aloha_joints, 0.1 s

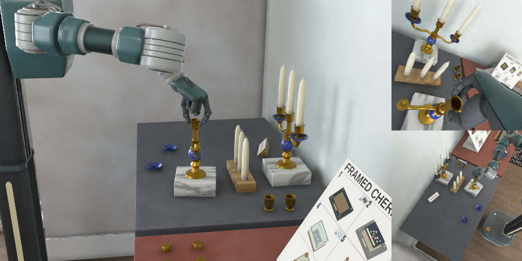R joints 85 28 -104 120 46 -99 122, 470 -34 229, 0 -1 -100, 89 -46 0, 27, tips 13 26 125, 24 67 126, 6 68 125, -10 43 56, -22 42 51. Torso joints 826. Base. Camera 340 -1331 671, 9 93 -34, 99 -10 -1
[1.484, 0.489, -1.817, 2.093, 0.809, -1.720, 2.129, 0.28, 0.013, 0.026, 0.125, 0.024, 0.067, 0.126, 0.006, 0.068, 0.125, -0.010, 0.043, 0.056, -0.022, 0.042, 0.051, 0.826, 0.000, 0.000, 0.000]

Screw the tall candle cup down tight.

[1.518, 0.552, -1.855, 2.138, 0.755, -1.583, 1.973, 0.31, 0.014, 0.024, 0.125, 0.024, 0.070, 0.126, 0.006, 0.070, 0.125, -0.010, 0.043, 0.056, -0.022, 0.042, 0.051, 0.825, 0.000, 0.000, 0.000]
